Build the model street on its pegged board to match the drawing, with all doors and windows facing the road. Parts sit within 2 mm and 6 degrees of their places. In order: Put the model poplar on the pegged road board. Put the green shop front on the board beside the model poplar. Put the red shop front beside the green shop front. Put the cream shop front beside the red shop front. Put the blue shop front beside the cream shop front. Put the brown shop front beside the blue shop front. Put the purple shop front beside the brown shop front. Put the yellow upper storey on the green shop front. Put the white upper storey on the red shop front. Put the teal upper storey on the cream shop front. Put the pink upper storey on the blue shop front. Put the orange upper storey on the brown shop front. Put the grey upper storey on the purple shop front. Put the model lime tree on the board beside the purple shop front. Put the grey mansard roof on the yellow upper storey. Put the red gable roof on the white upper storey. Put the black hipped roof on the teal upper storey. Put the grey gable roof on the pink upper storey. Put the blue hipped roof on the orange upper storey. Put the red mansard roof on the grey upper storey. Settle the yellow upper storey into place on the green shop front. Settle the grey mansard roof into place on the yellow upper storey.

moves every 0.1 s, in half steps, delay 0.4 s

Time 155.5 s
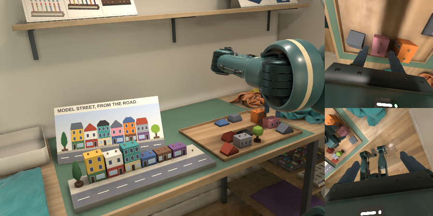C519 R681551507488599498599512504110e748515470 L615611529500600500461500592055e553542490

L500524500
L500514500
hold
hold
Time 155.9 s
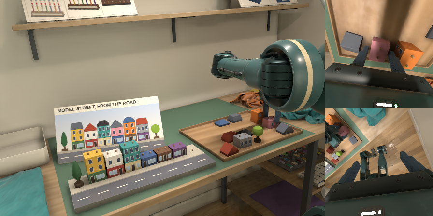C519 R681551507488599498599512504110e748515470 L615617529500600500460500592055e553545490

L500498500500500500460
L500498500500500500460
L500500500500500500460
L500500500500500500460
L500500500500500500490
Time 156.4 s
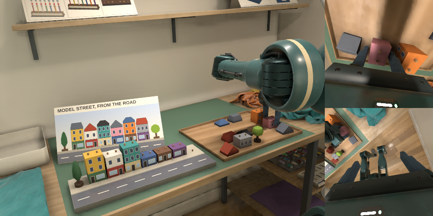C519 R681551507488599498599512504110e748515470 L615620529500600500460500592055e553547490

L500500500500500500490
L500500500500500500490
hold
hold
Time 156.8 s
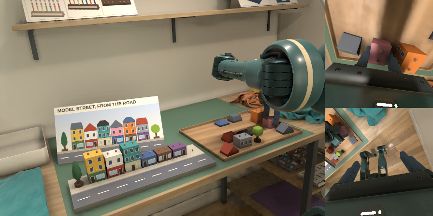C519 R681551507488599498599512504110e748515470 L615620529500600500460500592043e553547490

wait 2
L500476500e498480501
L496450498e487462498
L477430488
L452430475
L426448463
L410470454
L403486449
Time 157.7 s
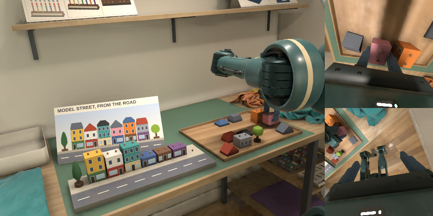C519 R681551507488599498599512504110e748515470 L614613528500600500460500592043e552543490

L402492448e408488442
L400494449e412488436
L400494449e417490429
L400492449
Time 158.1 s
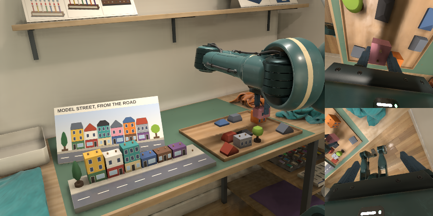C519 R681551507488599498599512504110e748515470 L598604520500600500460499592043e537537484

L400494449497498500500
L403494449
L402494448
L403494449
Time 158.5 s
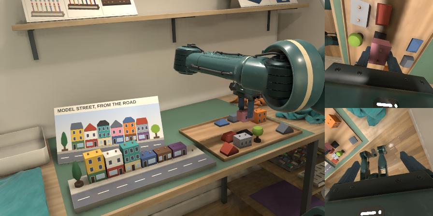C519 R681551508488599498599512504110e748515470 L578603510500600500460499592043e518535471

L401494450e454500395
L401494450
L403492449
L403492449
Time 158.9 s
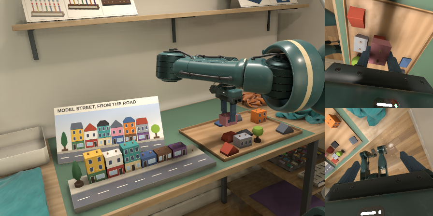C519 R681551508488599498599512504110e748515470 L557601499500600500459500591043e504535452

L401492450501498502500
L400494449
L400494449
L400494449
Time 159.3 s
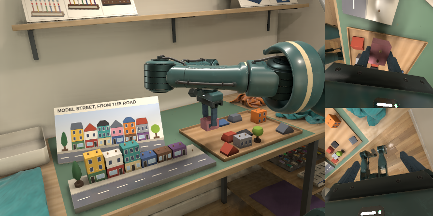C519 R681551507488599498599512504110e748516470 L537600489500600500460500591043e495537430

L403494449
L403494449
L404496451
L406506452
